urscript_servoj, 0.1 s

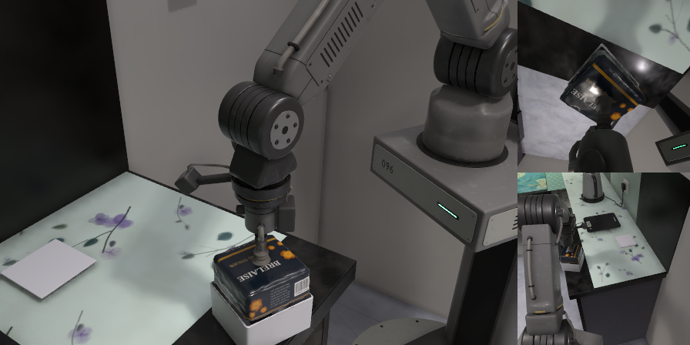R joints -18 36 0 95 0 50 43, 546 161 104, 0 0 -100, -42 -91 0, 0. Torso joints 505. Base. Camera 793 670 569, -37 -78 -51, -90 43 0
servoj([-0.3197, 0.6252, -0.0017, 1.6527, 0.0049, 0.8643, 0.7511])
rq_move(255)
set_torso([0.505])
set_base([0.000, 0.000, 0.0000])

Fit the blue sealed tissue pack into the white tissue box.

servoj([-0.3197, 0.6403, -0.0018, 1.6544, 0.0052, 0.8474, 0.7508])
set_base([0.000, 0.000, -0.0002])
